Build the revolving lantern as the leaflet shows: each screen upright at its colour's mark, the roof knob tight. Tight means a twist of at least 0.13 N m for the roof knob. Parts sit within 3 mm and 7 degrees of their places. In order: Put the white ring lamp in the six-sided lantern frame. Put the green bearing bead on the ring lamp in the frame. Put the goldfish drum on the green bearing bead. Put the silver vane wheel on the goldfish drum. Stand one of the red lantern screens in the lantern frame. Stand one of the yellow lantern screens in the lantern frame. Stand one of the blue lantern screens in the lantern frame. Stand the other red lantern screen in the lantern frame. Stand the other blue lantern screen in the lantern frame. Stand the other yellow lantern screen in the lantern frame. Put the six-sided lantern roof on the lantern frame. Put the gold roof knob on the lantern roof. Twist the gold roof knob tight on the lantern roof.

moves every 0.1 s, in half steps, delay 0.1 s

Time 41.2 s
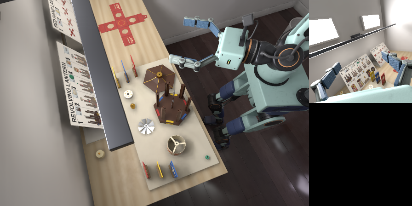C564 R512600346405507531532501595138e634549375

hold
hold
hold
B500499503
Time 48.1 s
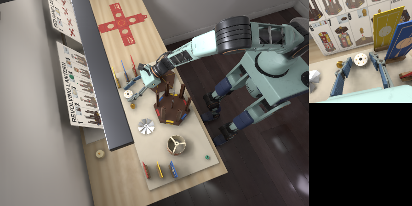C564 R460713362425560472465500594061e552600348

hold
hold
hold
R500500500500500500492
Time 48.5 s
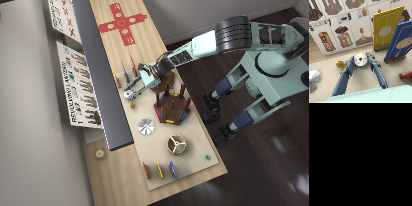C564 R460713362425560472465500594044e552600348

hold
hold
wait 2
R500482500500498500500
R504462500500496500500
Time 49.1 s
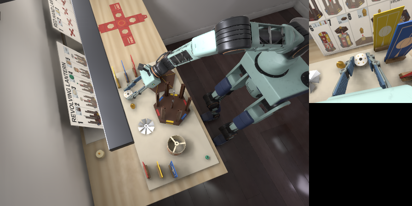C564 R460713362425560472465500594044e552600348

R515438495500492500500
R526420489500486500500
R540412486498484499500
R551414482498482499500
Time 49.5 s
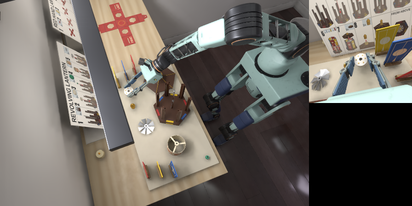C564 R463701360427560468459499591044e557589350

R558420478500480500500
R563422478500478500500
R566426475498478499500
R571430475498478499500
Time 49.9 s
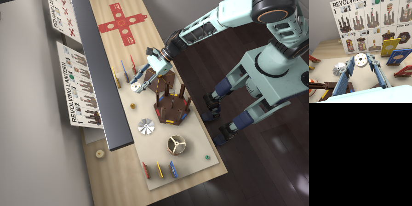C564 R475683356432560458447499585044e570573355

R576434473498476499500
R579436472498476499500
R579440470498478499500
R581444470501480498500
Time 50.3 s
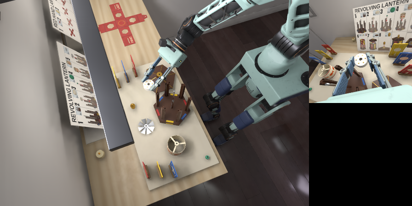C564 R491668351440559447434500575044e585561361

R584450469501480498500
R583460471498482499500
R571480475498488499500
R553498481
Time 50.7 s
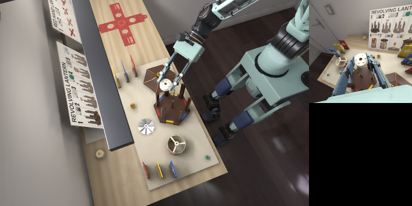C564 R509657345447560440424500566044e604552370

R529510486501496498500
R510512496
R503508499
R500504500
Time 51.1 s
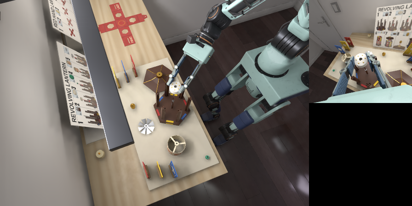C564 R516658342449560438423500563044e609550373

hold
hold
hold
hold
R498504499
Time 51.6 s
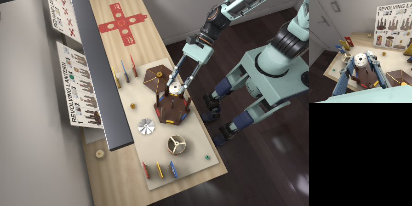C564 R516658342450560438423500563044e609550372

R496510500
R496514500
R498516499
R500518500
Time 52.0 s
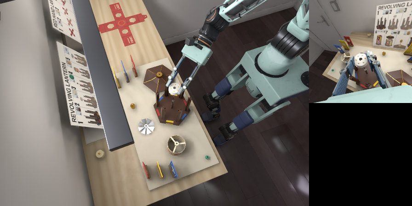C564 R516661342450560438423500563044e606551371

R500522500
R500536500
R500548500
R500556500
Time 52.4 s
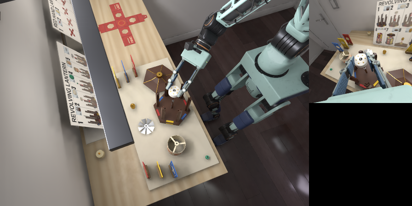C564 R516667342450560438422500563044e600553367

R500556500
R500554500
R500548500e447534472
R500534500
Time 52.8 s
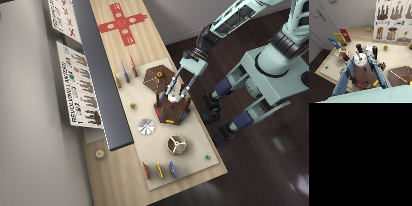C564 R516679342450560438422501563044e587560361

R500520500
R500510500
hold
R500502500
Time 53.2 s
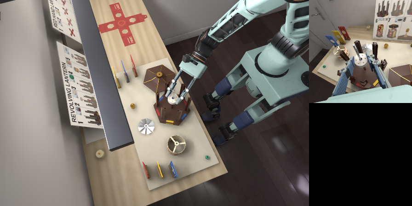C564 R516684342450560438423500563044e581563358

R500502500
hold
R499502502
hold
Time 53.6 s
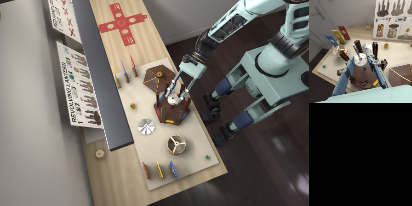C564 R516684342450560438423500563044e581564358

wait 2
R502502501
R502504501
R502504501
R502506501
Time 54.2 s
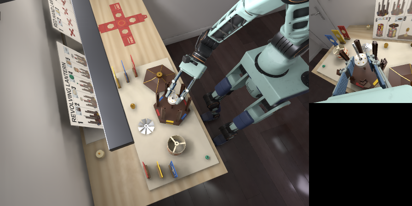C564 R516685342450560438423500563044e580564358

R500508500
R500508500
R500508500
R500508500
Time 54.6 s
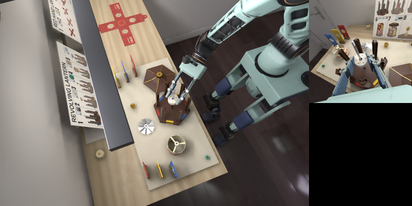C564 R516686342450560438423501563044e579565357

hold
hold
hold
R500512500
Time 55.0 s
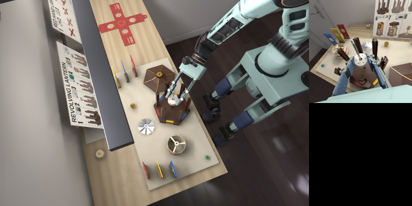C564 R516687342450560438423501563044e578566357

R501528498
R499536497
R500538500
R500542500
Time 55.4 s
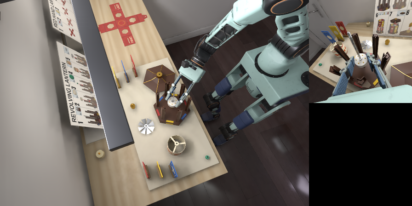C564 R516693342450560438423501563044e573570355

R500546500
R500548500
R500544500
R500532500
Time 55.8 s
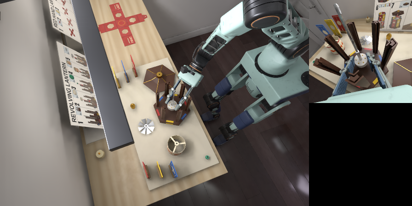C564 R516703342450560438423501563044e565579353

R500518500502500501500
R500508500
R500504500500500500510
hold
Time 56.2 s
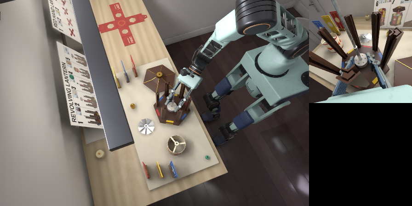C564 R516707342449560438423500563044e561583352

hold
hold
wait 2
R500482500
R500462500
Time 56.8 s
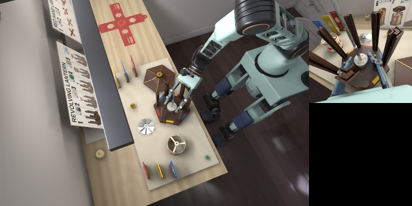C564 R516707342449560438423500563054e561584352

R502448501
R502442501
R500440500
R500440500
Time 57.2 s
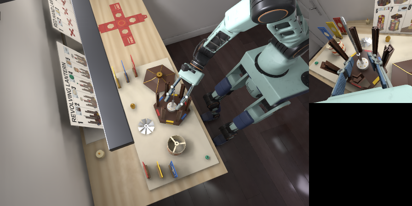C564 R516696342449560438423500563054e569574354

R498438499
R500438500
R500438500
R499440497
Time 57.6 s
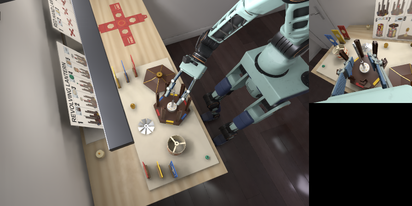C564 R516683342449560438423500563054e582563359

R492446493
R484450481500496500500
R484454455501494498500
R492458430501494498497
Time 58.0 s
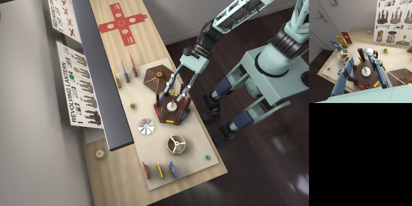C564 R514671340450560438422500563054e595555364

R513476415503492499500
R531496407503492499496
R545516406503490499500e521500476
R553530413503490497497
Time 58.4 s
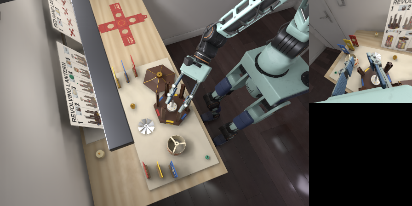C564 R517665322454562436419500558047e603553364

R560540416503490497500
R560544423503490499497
R562550428503488497500
R562554432503488497500
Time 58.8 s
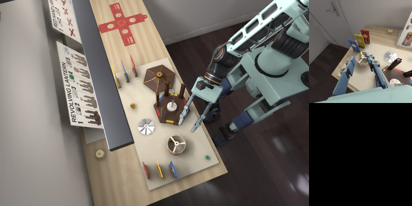C564 R529673304460565435415500552041e604554357

R563560435503490497500
R563564441504490500500
R562568450504490500500
R559574457503492499500
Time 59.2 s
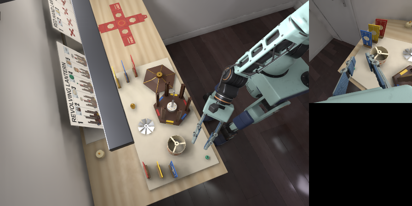C564 R543686290466567434411500545041e602559344

R549570470501494498500
R536558485
R521538496e502532453
R509518499e508520469
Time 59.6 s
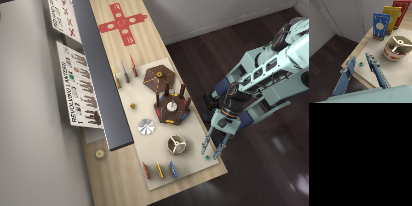C564 R554701283470568433409500541041e600569328

R504508500e510510480
R502506501e508504486
Re506504490
hold
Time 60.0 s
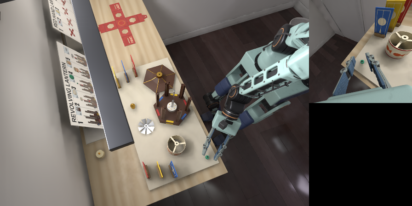C564 R555704283470568433409500541041e602572323

hold
hold
R498514495502498501500
R497528492
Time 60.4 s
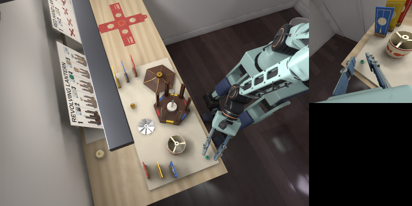C564 R555704283470568433409500541041e602572322

R497536492
R498534495501500498500e497534466
R500524496e507530468
R501514498e509520478
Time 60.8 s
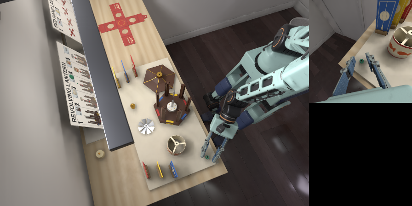C564 R555711282471569434408500540041e600579316

R500506500
R499504502
hold
hold
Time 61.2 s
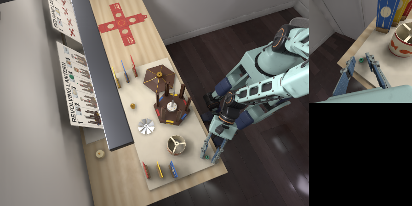C564 R555713282471569434408500540041e602582313

R501500498500500500469
hold
R500500500
hold
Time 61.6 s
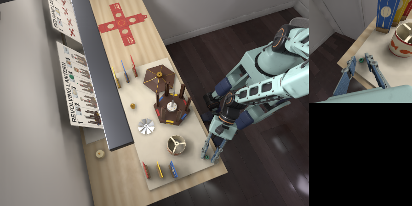C564 R555713281471569434408500540029e602582313

hold
hold
hold
hold
R494486498
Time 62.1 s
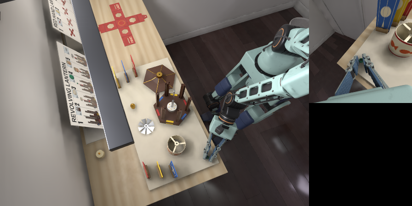C564 R555713282471569434408500540016e601582313

R489468495500502500500
R474448496500504500500
R460434499500506500500
R446424510500506500500
